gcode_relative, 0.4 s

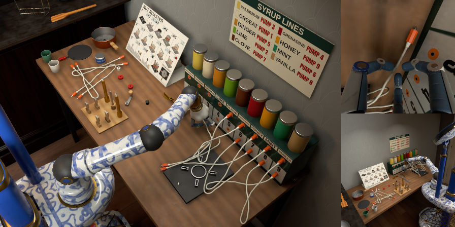R 730 -31 37, 35 -12 -93, 89 -29 37, 20, tips 0 -18 133, 15 9 132, -16 9 133. Base. Camera -22 -772 1324, 38 53 -76, 81 -59 0

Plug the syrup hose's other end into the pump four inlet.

G91 G1 X7.0 Y-0.7 Z-17.7 A0.0 B0.0 C0.0 S20.5
